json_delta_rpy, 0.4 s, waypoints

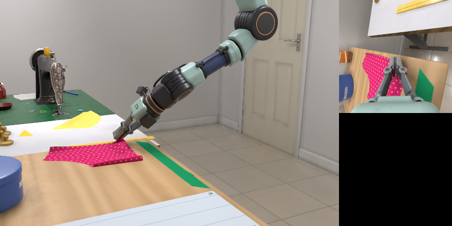R 150 -244 28, 21 -72 -66, -76 31 -57, 1. Base. Camera 1035 395 357, -86 -46 -24, -47 88 0

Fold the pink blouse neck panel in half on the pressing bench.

{"arm": {"position": {"x": -0.9, "y": 1.8, "z": 2.0}, "rotation": {"roll": 0.0, "pitch": 0.4, "yaw": 0.6}, "grip": 0.16}, "base": {"forward": 0.0, "left": 0.5, "turn_left": 0.0}}
